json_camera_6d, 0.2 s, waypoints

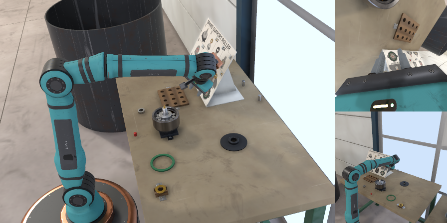R 121 -93 1652, -9 36 93, -72 -67 19, 35. Base. Camera 1063, -10 -80 -59
{"arm": {"position": [0.121, -0.093, 1.652], "rotation": [-0.691, 0.648, -0.319, -0.717, -0.669, 0.194], "gripper": 0.035}, "base": [0.000, 0.000, 0.000]}

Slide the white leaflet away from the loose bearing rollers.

{"arm": {"position": [0.155, -0.113, 1.660], "rotation": [-0.608, 0.758, -0.236, -0.781, -0.624, 0.010], "gripper": 0.035}, "base": [0.000, 0.000, 0.000]}
